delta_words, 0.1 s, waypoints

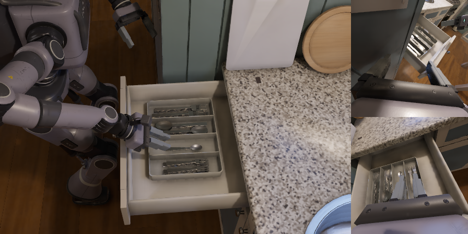R -25 1006 655, 76 64 7, 2 9 -100, 21. L -110 988 1076, 52 51 -69, -74 -14 -66, 94. Camera 1935, 1 80 60, 100 -1 0

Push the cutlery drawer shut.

R left 68 up 8 near 31 tipleft 1 L right 0 tipaway 0
